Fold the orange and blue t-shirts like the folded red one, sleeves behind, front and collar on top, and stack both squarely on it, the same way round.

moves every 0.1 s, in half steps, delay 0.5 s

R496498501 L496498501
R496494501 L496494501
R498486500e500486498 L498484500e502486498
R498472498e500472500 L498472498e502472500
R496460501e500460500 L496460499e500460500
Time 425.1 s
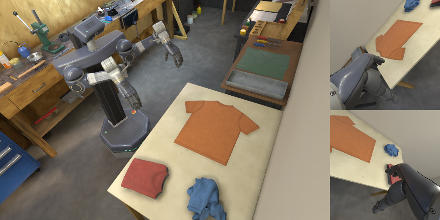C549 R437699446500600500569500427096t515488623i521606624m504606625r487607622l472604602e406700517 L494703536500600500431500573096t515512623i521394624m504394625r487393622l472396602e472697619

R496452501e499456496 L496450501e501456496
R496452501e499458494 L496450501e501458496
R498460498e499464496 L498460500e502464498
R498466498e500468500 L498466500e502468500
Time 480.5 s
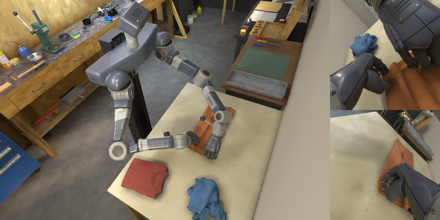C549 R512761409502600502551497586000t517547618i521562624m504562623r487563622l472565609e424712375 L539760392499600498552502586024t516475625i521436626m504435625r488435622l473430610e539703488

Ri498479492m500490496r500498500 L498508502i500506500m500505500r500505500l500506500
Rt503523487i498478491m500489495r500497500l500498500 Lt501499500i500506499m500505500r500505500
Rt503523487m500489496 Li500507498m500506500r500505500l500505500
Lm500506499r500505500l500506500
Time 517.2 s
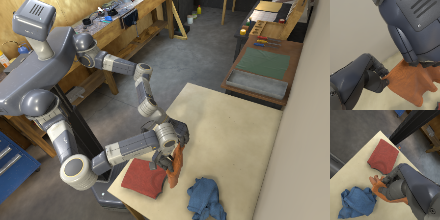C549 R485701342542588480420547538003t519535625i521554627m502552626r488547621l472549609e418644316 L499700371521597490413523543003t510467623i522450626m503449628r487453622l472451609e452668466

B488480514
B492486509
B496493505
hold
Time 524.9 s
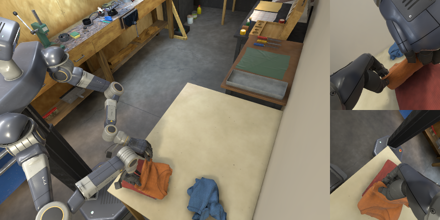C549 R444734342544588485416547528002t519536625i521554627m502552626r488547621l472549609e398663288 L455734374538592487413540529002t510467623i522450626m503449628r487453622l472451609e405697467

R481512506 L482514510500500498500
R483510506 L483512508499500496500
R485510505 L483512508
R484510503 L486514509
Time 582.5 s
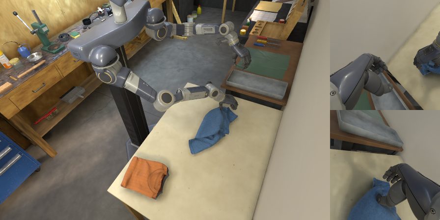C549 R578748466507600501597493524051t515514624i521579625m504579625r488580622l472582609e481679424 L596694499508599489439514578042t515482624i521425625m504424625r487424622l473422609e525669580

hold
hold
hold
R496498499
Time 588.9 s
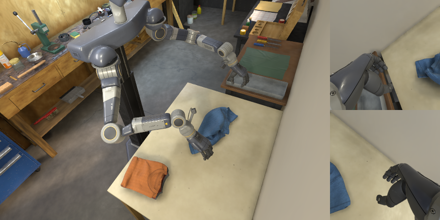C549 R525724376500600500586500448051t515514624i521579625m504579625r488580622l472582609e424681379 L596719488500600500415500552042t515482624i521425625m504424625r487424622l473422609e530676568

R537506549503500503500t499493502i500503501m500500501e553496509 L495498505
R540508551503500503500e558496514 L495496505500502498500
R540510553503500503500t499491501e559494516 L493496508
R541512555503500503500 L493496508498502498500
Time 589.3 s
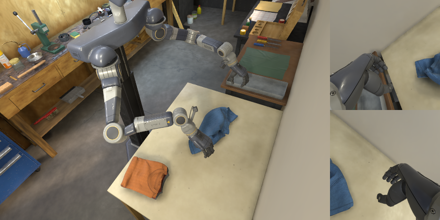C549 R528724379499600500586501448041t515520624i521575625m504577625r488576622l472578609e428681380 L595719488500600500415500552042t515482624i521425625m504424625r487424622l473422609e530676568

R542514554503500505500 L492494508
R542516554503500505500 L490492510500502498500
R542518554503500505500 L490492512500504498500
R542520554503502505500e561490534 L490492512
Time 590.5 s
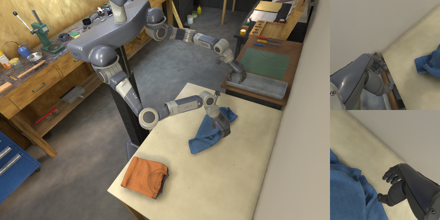C549 R556734414486599508584516449042t515518624i521575626m504575626r488576622l472578609e466677395 L592716494504600497418505557042t515482624i521425625m504424625r487424622l473422609e524677575

R514532517503500503500 L476480524497510497500
R506532509502500502500 L478482521497510495500
R501530504 L480482519495510495500
R498526502 L481484518495508497500
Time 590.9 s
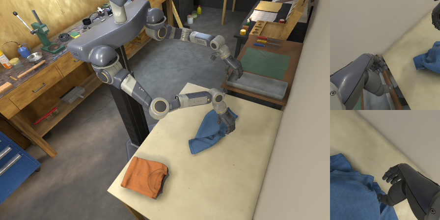C549 R565742425481598511583522449042t515518624i521575626m504575626r488576622l472578609e477675409 L588713499508599494423510563042t515482624i521425625m504424625r487424622l473422609e518678581

R496524501 L483484518497508497500
R498524500 L485486516497508497500
R498522500 L486486513497508497500
R496516501 L486488511497506497500
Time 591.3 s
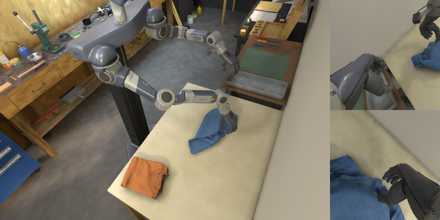C549 R570749430477596513583526450042t515518624i521575626m504575626r488576622l472578609e483674420 L584709504511599490428515568042t515482624i521425625m504424625r487424622l473422609e511677587

L491492506
R496500499
hold
hold
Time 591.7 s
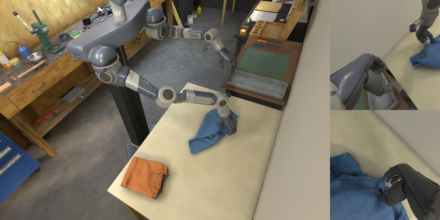C549 R570755430477596513583526450042t515518624i521575626m504575626r488576622l472578609e485674426 L580706508513598486433519572042t515482624i521425625m504424625r487424622l473422609e505678590

hold
hold
R494496499
hold
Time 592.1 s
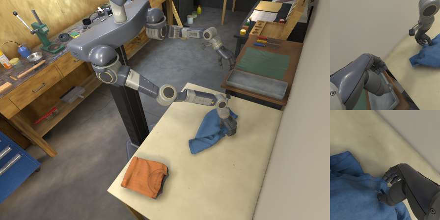C549 R570758430477597513583526450042t515518624i521575626m504575626r488576622l472578609e485675428 L579704510514598485436521574042t515482624i521425625m504424625r487424622l473422609e503678591

hold
hold
hold
hold
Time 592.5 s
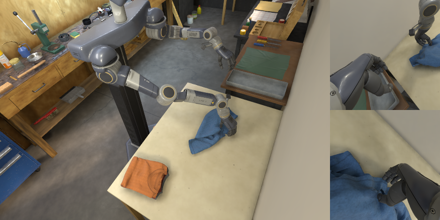C549 R570758430478597513583526450042t515518624i521575626m504575626r488576622l472578609e485675428 L579704510514598485436521574042t515482624i521425625m504424625r487424622l473422609e503678591

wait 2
R494500499
R494502501
R494502501
R496502501
R496502499
R494502499
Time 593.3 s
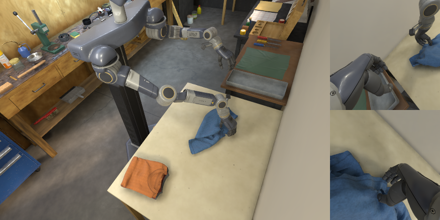C549 R570758430478597513583526450042t515518624i521575626m504575626r488576622l472578609e485675428 L579704510514598485436521574042t515482624i521425625m504424625r487424622l473422609e503678591

R494504501
Ri500500499
hold
R492502500
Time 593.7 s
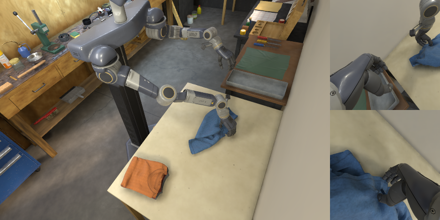C549 R570759430478597513583526450042t515518624i521575626m504575626r488576622l472578609e485675428 L579704510514598485436521574042t515482624i521425625m504424625r487424622l473422609e503678591

hold
Rm501501500
Ri501501501
hold
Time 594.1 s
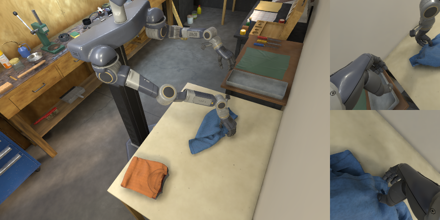C549 R570759431478597513583526450042t515518624i521575625m504575625r488576622l472578609e485675429 L579704510514598485436521574042t515482624i521425625m504424625r487424622l473422609e503678591

Rm500501500
hold
hold
Ri500502500
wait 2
Rm499501500
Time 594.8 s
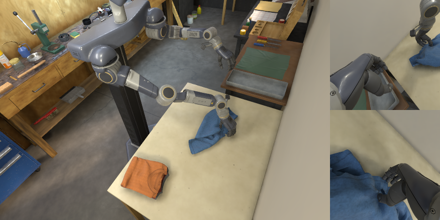C549 R570759430478597513583525450042t515518624i521575625m504575625r488576622l472578609e485675429 L579704510514598485436521574042t515482624i521425625m504424625r487424622l473422609e503678591

hold
hold
Ri499502500
Ri499502501m500501501
hold
R494502499i500502501
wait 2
Rm501500500
Rt500503500i501497500m501497500r500496500l500496500
R494502499t500505500i501494500m500495500r500495500l500494500
R496502499500500500500i500494500m500495500r500495500
R496500499500500498500t500504500i500494500m500495500r500495500l500495500
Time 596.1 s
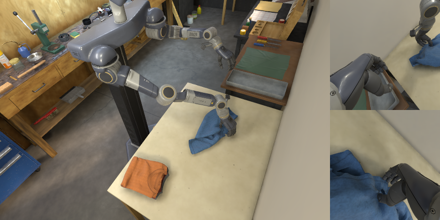C549 R570759431478597513583525450042t515518624i520575626m504575625r488576622l472578609e485675429 L579704510514598485436521574042t515482624i521425625m504424625r487424622l473422609e503678591

R497500497t500504500i500494500m500495500r500495500l500495500
R497502497497500497500t500504500i500494500m500495500r500495500l500495500
R500500498t500504500i500494500m500495500r500495500l500495500
R499502496499502496500t500504500i500494500m500495500r500495500l500495500
R500502498499500496500t500505500i500494500m500495500r500495500l500495500
R499504496497500497500t500505500i500494500m500495500r500495500l500495500
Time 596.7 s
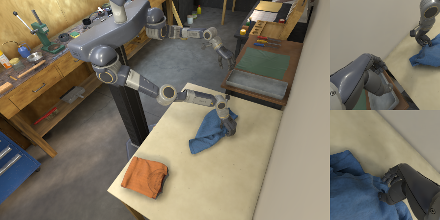C549 R570760430479597513583525450031t515523624i521568626m504570625r488570622l472572609e485675429 L579704510514598485436521574042t515482624i521425625m504424625r487424622l473422609e503678591

R498506498497500497500t500505500i500494500m500495500r500494500l500495500
R498506498t500505500i500494500m500496500r500494500l500495500
R497506497499500496500t500506500i500495500m500496501r500494500l500495500
R497504497t500506500i500495499m500496501r500494500l500495500
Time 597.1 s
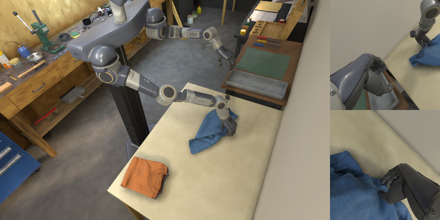C549 R571760430481598511583522449020t515527624i521560626m504563625r488564622l472565609e485676429 L579704510514598485436521574042t515482624i521425625m504424625r487424622l473422609e503678591

R497504497500500498500t500507500m500496501r500494500l500495500
R498504498498500498500t500508499m500495500r500494500l501495500
R496504499t501504499m500495500l501495500
R496504499500500498500t501512497i500496499m500499500r500497499l500496500
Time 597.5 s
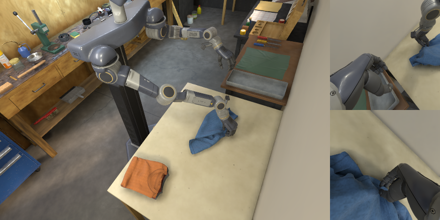C549 R572761429483598510584519449007t515532625i521552626m504556625r488557622l472559609e485675431 L579704510514598485436521574042t515482624i521425625m504424625r487424622l473422609e503678591

Rt503527490i498488495m500496497
Rt506541480i497481490m501493494
Rt507544476i498478488m501491494
hold
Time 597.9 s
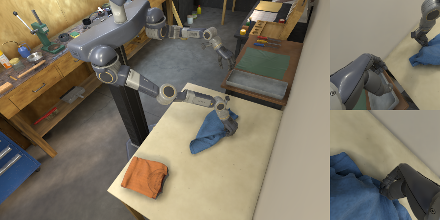C549 R573761429485599509584517449000t514534626i521548625m504550625r488550622l472553609e485676431 L579704510514598485436521574042t515482624i521425625m504424625r487424622l473422609e503678591

hold
hold
R494492499497502497500
R492480500497502495500
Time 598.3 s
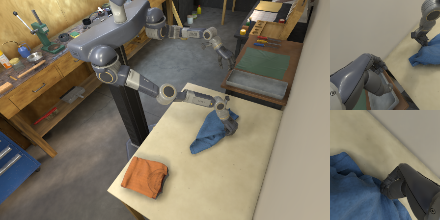C549 R573761429486599509585516449000t513537625i518548625m504549625r488547621l472549609e485676431 L579704510514598485436521574042t515482624i521425625m504424625r487424622l473422609e503678591

R489470498496500493500t507540477
R487464499494500491500
R485462499494500491500
R484460501496500491500
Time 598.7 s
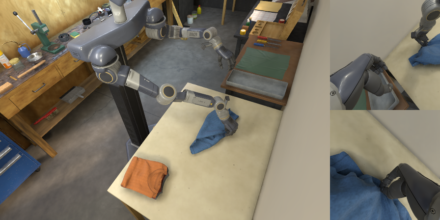C549 R573761428486599509584516449000t514539625i521548625m508551625r488547621l472549609e485676431 L579704510514598485436521574042t515482624i521425625m504424625r487424622l473422609e503678591

R482460502494500491500
R478460503494500491500
R476462503496500491500e480500465
R472464502496500491500e480498465
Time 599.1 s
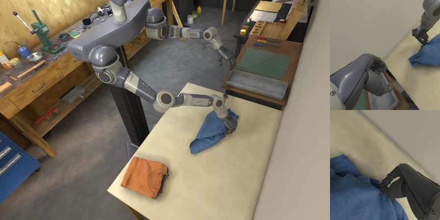C549 R572756428491600505585510448000t513540624i521548625m508551625r488547621l472549609e480678419 L579704509514598485436521574042t515482624i521425625m504424625r487424622l473422609e503678591

R472468502494500493500
R472472504494500493500
R475476506497500495500
R478480503497500497500
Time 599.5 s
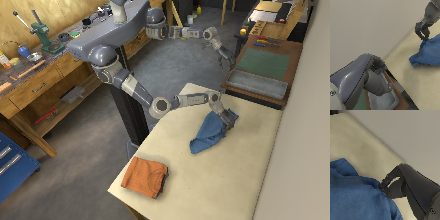C549 R569747428499600500585501448000t513540624i521548625m508551625r488547621l472549609e475679410 L579704510514598485436521574042t515482624i521425625m504424625r487424622l473422609e503678591

R486488501
R494496499500500498500
hold
hold
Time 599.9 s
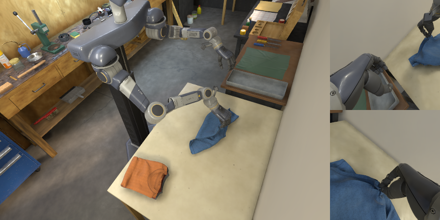C549 R564740429505600497585494448000t513540624i521548625m508551625r488547621l472549609e471680404 L579704509514598485436521574042t515482624i521425625m504424625r487424622l473422609e503678591

hold
hold
R498500498
R500502498
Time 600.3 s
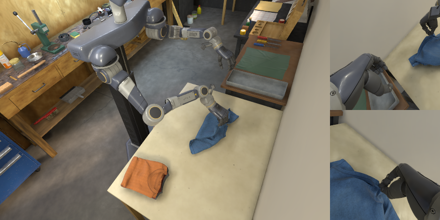C549 R561737430507600495585491448000t513540624i521547625m508551625r488547621l472549609e469680402 L579704510514598485436521574042t515482624i521425625m504424625r487424622l473422609e503678591

hold
hold
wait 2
R490484500500498498500
R482468502500496498500
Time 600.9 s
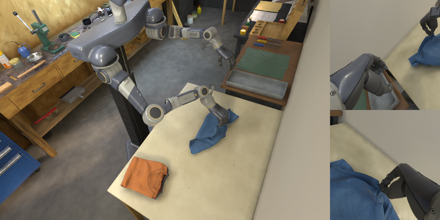C549 R561738429507600495585491448000t513540624i521547625m508551625r488547621l472549609e469680402 L579704510514598485436521574042t515482624i521425625m504424625r487424622l473422609e503678591

R478460501498494498500
R476456501497492497500
R471454500499492496500e484488473
R467452501499492496500e483486471
R464450502499492496500e480488474
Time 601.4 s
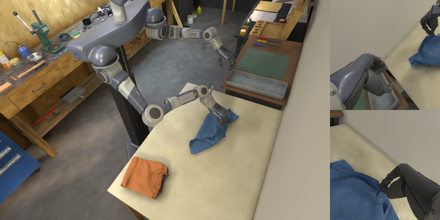C549 R560736430508600495585491449000t513540624i521547625m508551625r488547621l472549609e468680401 L579704510514598485436521574042t515482624i521425625m504424625r487424622l473422609e503678591

R460450503499492496500
R457450501497490497500
R455452502497490497500
R451456502499490496500
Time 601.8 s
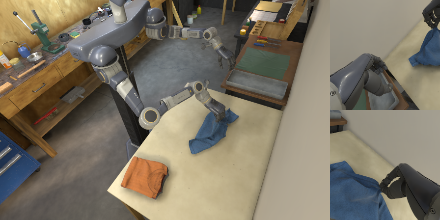C549 R555726430511599494588488454000t513540624i521547625m508552625r488547621l472549609e464679396 L579704510514598485436521574042t515482624i521425625m504424625r487424622l473422609e503678591

R449460503500490498500e470490474
R447462501498488498500e469486472
R445464502500486498500e463488473
R443466500500488498500
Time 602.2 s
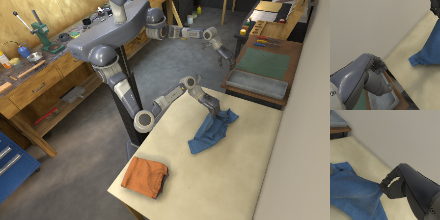C549 R547715430514599494590484460000t513540624i521547625m508552625r488547621l472549609e459677390 L579704510514598485436521574042t515482624i521425625m504424625r487424622l473422609e503678591

R441468501500488498500
R441472501500488500500
R440474499500488500500
R442478498500488498500e451490480
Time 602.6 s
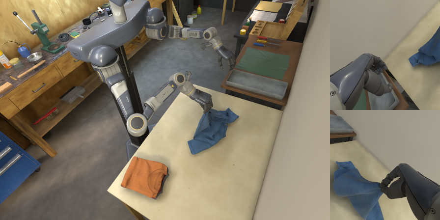C549 R536706431517598494593482469000t513540624i521547624m508552625r488547621l472549609e452675384 L579704510514598485436521574042t515482624i521425625m504424625r487424622l473422609e503678591

R445480500500488498500e451488482
R447482499500490500500e452492486
R449488501500490500500e453494490
R455490502500492500500
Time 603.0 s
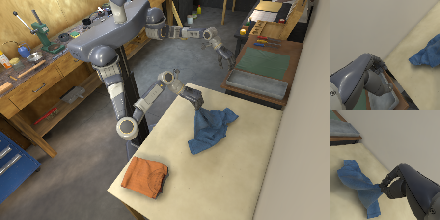C549 R523699431519598496596481478000t512540624i521547624m508552625r488547621l472549609e442674379 L579704510514598485436521574042t515482624i521425625m504424625r487424622l473422609e503678591

R463492500500494500500
R477494499
hold
Rt508538478
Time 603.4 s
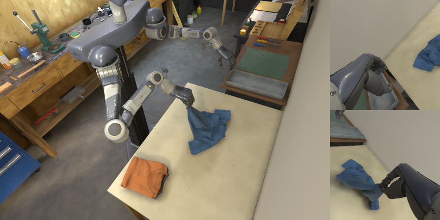C549 R512695431520598497597479486000t512541624i521546624m508552625r488547621l472549609e431672375 L579704509514598485436521574042t515482624i521425625m504424625r487424622l473422609e503678591

hold
hold
L496498501
hold
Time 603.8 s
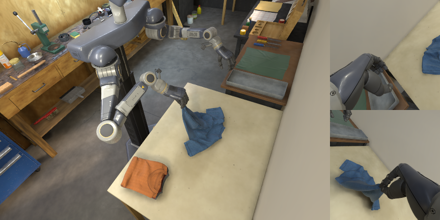C549 R505694431521598498597479489000t512541624i521546624m508552625r488547621l472549609e423671374 L579704509514598485436521574042t515482624i521425625m504424625r487424622l473422609e503678591

hold
hold
hold
R496502501
R488510501500498502500 L495502497500506500500
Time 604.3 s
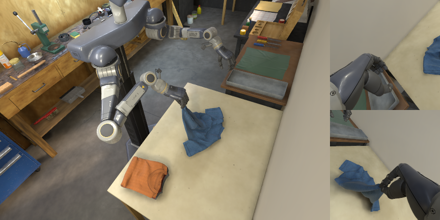C549 R505694431520598498597479489000t512541624i521546624m508552625r488547621l472549609e423671374 L579704509514598485436521574042t515482624i521425625m504424625r487424622l473422609e503678591

R477520499 L492504493502510502500
R471528500501498504500 L492504490504512501500
R467532499501498506500 L489504488504514501500e516488499
R467536497501498506500 L489508488505516503500e518486498
R467540497501496506500 L489510486505518503500
R465546499500496508500 L489508486505518503500
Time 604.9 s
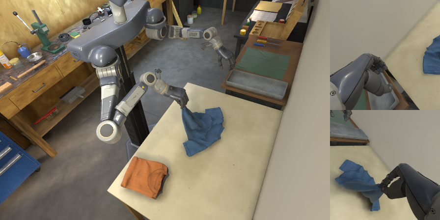C549 R505695431520598498597480490000t512541624i521546624m508552625r488547621l472549609e422672374 L579704509514598485437521575042t515482624i521425625m504424625r487424622l473422609e503678591

R465548497500496508500e454494506 L488508484504520501500
R467550497501496506500e454490506 L488510484506520501500
R470554494501498506500 L486510485507520503500
R472556494500500508500 L486508483507520503500
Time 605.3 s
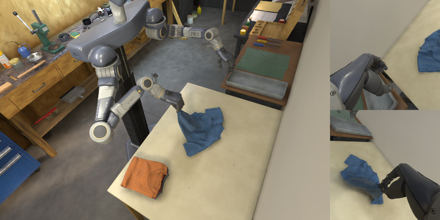C549 R498702431516599499598484491000t512541624i521546624m508552625r488547621l472549609e413674376 L577706507510599487445517582042t515482624i521425625m504424625r487424622l473422609e506676591

R474554493499500506500 L488508484507520503500
R474554493501500506500 L488510484505520503500
R476556495501500506500 L488510484505520503500
R478554494501500504500 L489510486507520503500
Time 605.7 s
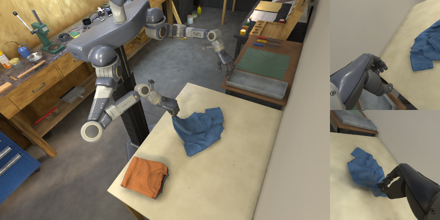C549 R491713430511599499599489494000t512541624i521546624m508552625r488547621l472549609e402673378 L575709504507599490458512590042t515482624i521425625m504424625r487424622l473422609e510675589

R482550494501500504500 L489508486504518501500
R485548495501500504500 L489506488504516501500
R487544497499500504500 L489506488504514501500e520486489
R490538494499500504500 L492506490504512501500e516490490
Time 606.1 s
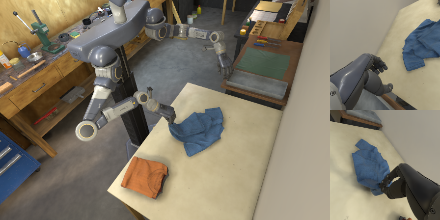C549 R485726429506600500600494494000t512541624i521546624m508552625r488547621l472549609e394673380 L572711500503600493472507596042t515482624i521425625m504424625r487424622l473422609e515673586

R493532495 L492506493502510502500e514496489
R494518499 L495502495500506502500e508500492
hold
R498498500
